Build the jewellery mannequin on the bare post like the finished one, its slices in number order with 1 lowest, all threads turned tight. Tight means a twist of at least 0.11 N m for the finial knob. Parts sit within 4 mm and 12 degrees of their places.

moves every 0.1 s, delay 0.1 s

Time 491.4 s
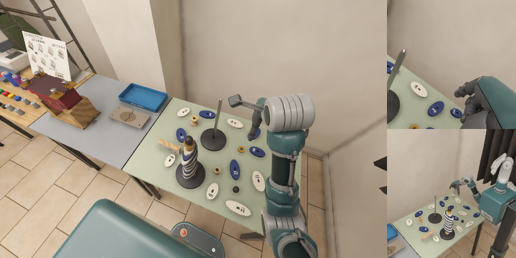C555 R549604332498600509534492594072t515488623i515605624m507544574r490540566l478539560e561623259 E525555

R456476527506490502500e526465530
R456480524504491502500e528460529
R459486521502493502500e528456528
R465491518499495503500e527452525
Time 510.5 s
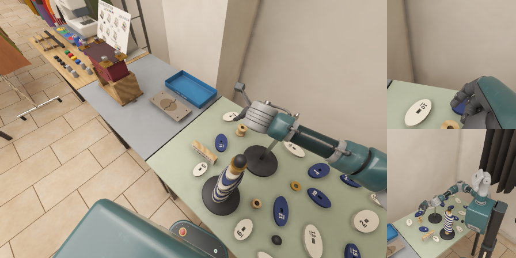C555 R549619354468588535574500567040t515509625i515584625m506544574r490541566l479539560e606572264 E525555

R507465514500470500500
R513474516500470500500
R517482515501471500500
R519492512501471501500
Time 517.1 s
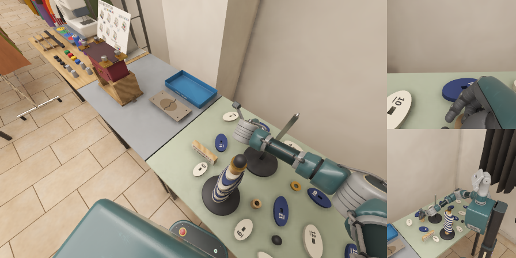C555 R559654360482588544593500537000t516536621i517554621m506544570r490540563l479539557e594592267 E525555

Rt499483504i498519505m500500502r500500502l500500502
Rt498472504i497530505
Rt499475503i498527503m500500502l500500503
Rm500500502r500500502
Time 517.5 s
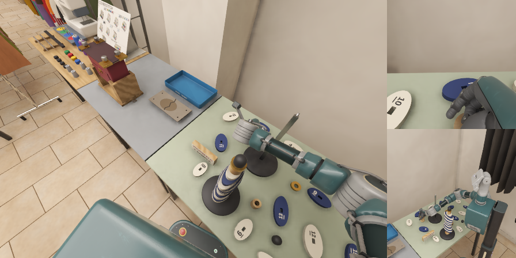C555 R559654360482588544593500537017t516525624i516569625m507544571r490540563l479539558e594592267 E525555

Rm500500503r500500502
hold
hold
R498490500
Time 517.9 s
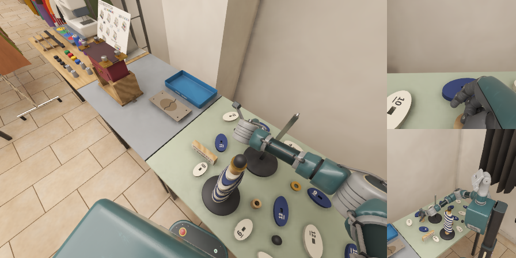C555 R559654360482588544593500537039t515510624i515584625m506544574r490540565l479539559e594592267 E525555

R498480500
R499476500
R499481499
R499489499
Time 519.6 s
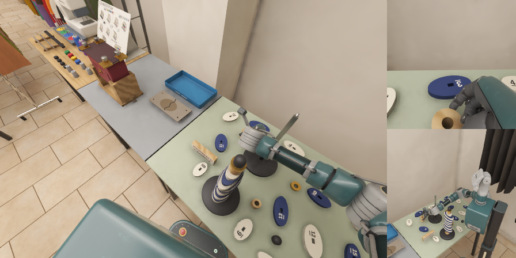C555 R563654353482588544593500537029t515516624i515577625m506544574r490540566l479539559e599592261 E525555

Rt500504500i500495500
Rt500501500i500499500
Rt500507499i501493499m500500499
Rt501514497i502486497m500500497r500500497l500500497
R498497500t501520496i502480495
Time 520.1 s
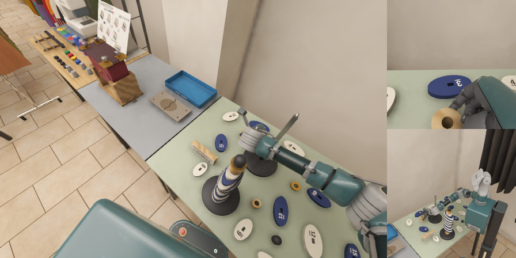C555 R563655353482588544593500537025t515518625i515574626m507544574r490540566l479539559e599592261 E525555

R497487500t501519496m500500497l501500497
R494473501t501520496i502479495m500500497r500500497l501501498e504489504
R489459502t501516497i502486497m500500497l501501498e504483509
R482449503500501500500i502486497m500500497r500500497l500500498e501481513
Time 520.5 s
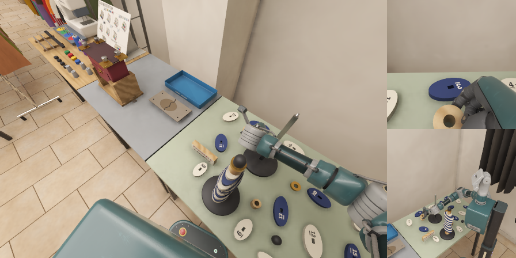C555 R562650353482588544593500537019t515522624i515568625m507544570r490540562l479540556e600590261 E525555

R477446504t501517496m500500497r500500497l500500498e497481517
R475446503t501518495i502483495m500500497l500500498e494480519
R473447502i502482495m500500497r499501497l500501498e493480519
R472447501500499500500m500500497l500501498e491480520
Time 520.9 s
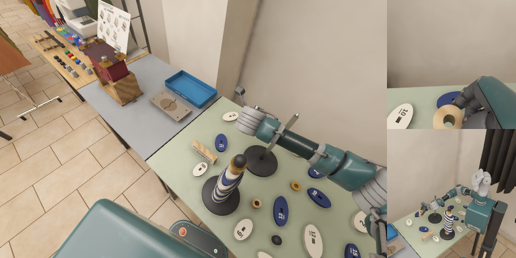C555 R555629355483588544593500536018t515523624i515569625m507544566r491540559l479540553e599582268 E525555

R471449500500498500500t502518495m500501498e490480520
R471449499500497500500e490478519
R471448497500496500500m500501499r500502499l500501499e489477518
R471448494500495500500e490476516
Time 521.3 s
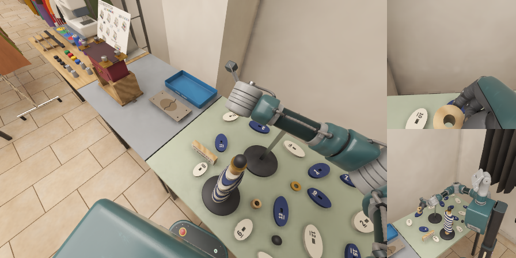C555 R544608355482588544593500538019t515523624i515569625m507545563r490541557l478541552e596574276 E525555

R471449491500494500500e489477515
R472449489500493500500e491473513
R473449487500491500500e495459509
R474449484500489500500
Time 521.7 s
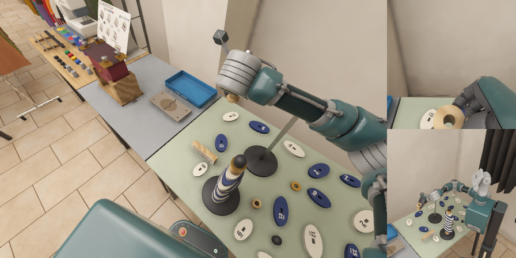C555 R533587352478588542589500545019t515523624i515569625m507545563r490543556l478542551e591564282 E525555

R475450481500488500500
R477453478500487500500e505444492
R480451475500485500500e508443487
R484450471500484500500e509459485
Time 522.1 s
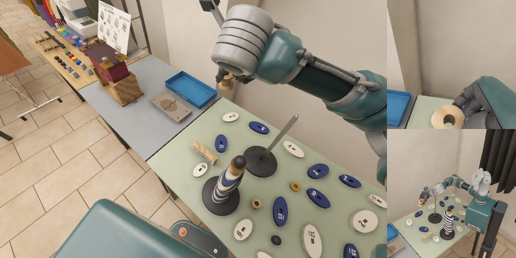C555 R523568344471588538580500559019t516523624i515569625m507545563r490543556l478542551e591547283 E525555

R487452468500481500500e510479486
R492454467500480500500
R499457463500479500500
R508461461500478500500
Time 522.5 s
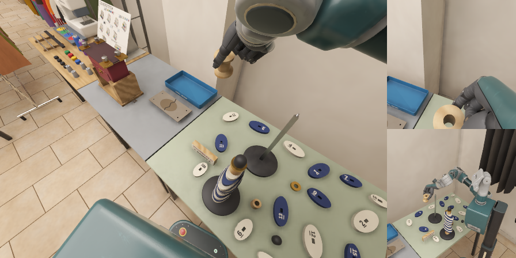C555 R518548332463588531563500577019t516523624i515569625m507545563r490543556l478542551e595533277 E525555

R520468461500478500500
R532476463500479500500
R542489469500481500500
R549501477500484500500
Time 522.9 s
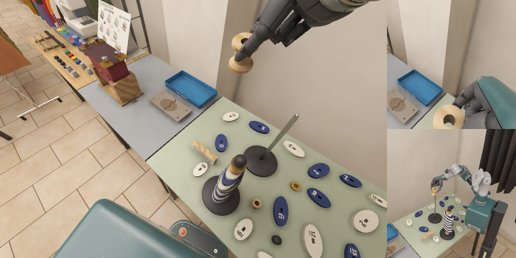C555 R525535316456588518537499593019t516523624i515569625m507545563r490543556l478542551e606534264 E525555

R552513486499488500500t500518495
R552520493500491500500
R549526500500494500500e518538457
R548530503500496500500e512536459
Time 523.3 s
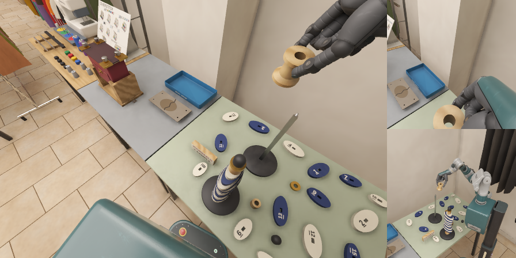C555 R546538309453588510520500598019t515523624i515569625m507545563r490543556l478542551e618548245 E525555

R547532506500497499500e508530462
R546533508500498499500e506523462
R544535510
R543535510
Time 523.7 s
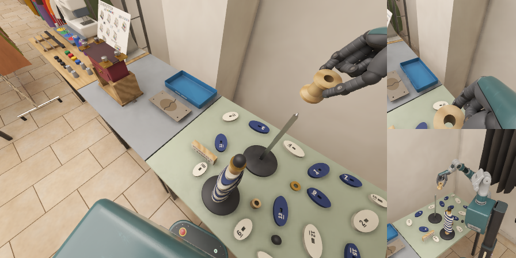C555 R565551311453588507515500599019t514523624i515569625m507545563r490543556l478542551e622560230 E525555

R539533510
R533530509
R523524507
R514517505
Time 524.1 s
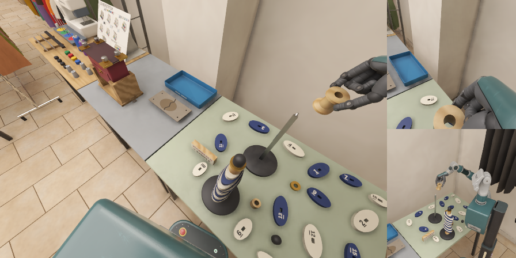C555 R583566316452588507514500599019t514523624i515569625m507545563r490543556l478542551e622567220 E525555

R506508502
hold
hold
R498499500
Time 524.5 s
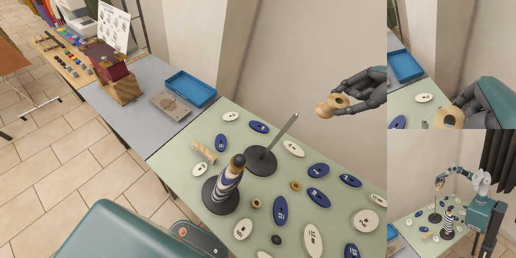C555 R586569317453588507514500599019t514523624i515569625m507545563r490543556l478542551e622567219 E525555

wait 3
R498499500
Rt503518495
hold
hold
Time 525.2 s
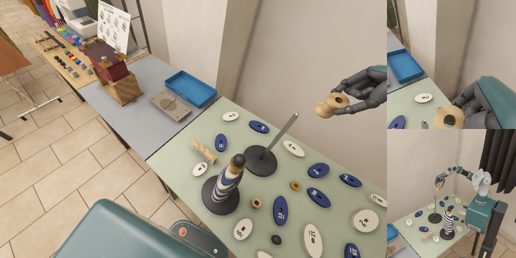C555 R586569317453588507514500599019t515523624i515569625m507545563r490543556l478542551e622567219 E525555

R490500504496500500500
R481502509492500501500t501518496
R475504514488499502500
R475507514488500501500
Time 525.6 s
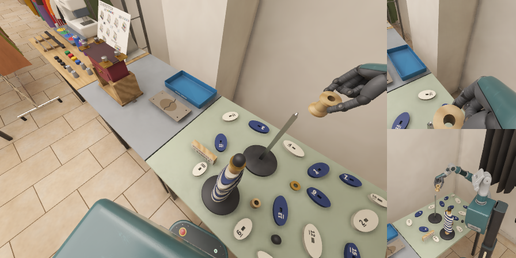C555 R582570319452588501514507599019t516523624i515569625m507545563r490543556l478542551e621567225 E525555

R479508511490500501500
R484508506492500501500
R491504502
hold
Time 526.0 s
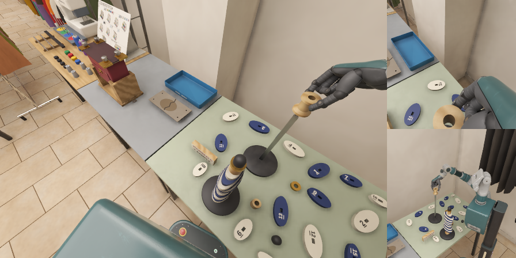C555 R575573323450586488514521597019t516523624i515568625m507545563r490543556l478542551e620568236 E525555

R498500500
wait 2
Rt500519495
R499500499
R499502499
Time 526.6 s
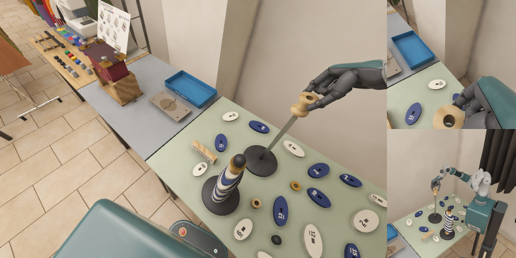C555 R574573323450586488514521597019t516523624i515568625m507545563r490543556l478542551e619568237 E525555

R499504499
R499505500
R499505500
R499505499
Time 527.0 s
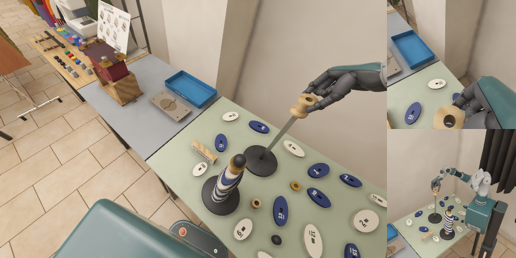C555 R575575323450586488514521597019t514523624i515568625m507545563r490543556l478542551e619569236 E525555

R499505499
R498504499
R498505500
R498505500
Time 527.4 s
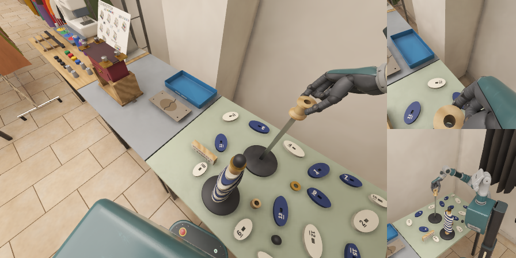C555 R575577323450586488514521597019t514523624i515568625m507545563r490543556l478542551e619569236 E525555

R499505499
R499504499
R498505499
R498505500
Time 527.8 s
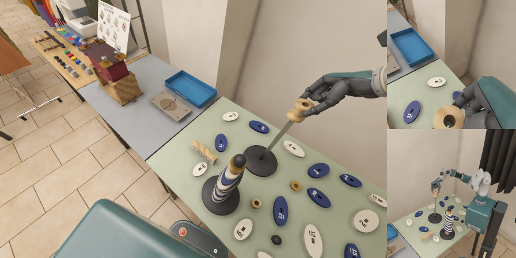C555 R575579323450586488514521597019t514523624i515568625m507545563r490543556l478542551e619570235 E525555

hold
R499501499
R499500499
hold
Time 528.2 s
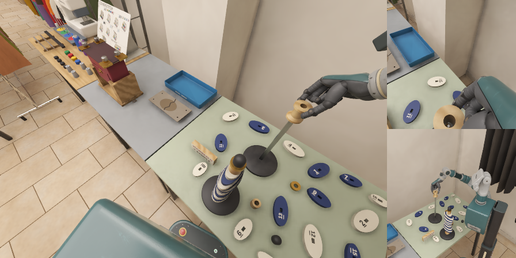C555 R575581323450586488514521597019t514523624i515568625m507545563r490543556l478542551e619571234 E525555

hold
R498510500
R498521500
R499535499501500500500
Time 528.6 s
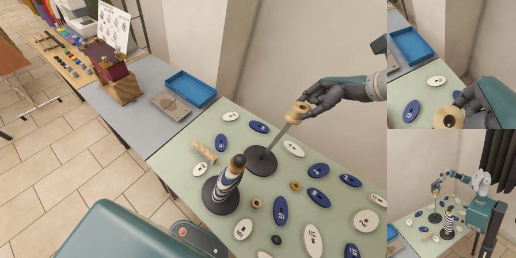C555 R575583323450586488514521597019t514523624i515568625m507545563r490543556l478542551e619571234 E525555

R499544499e499514483
R499552499502500499500e498515483
R498554499
R499554499
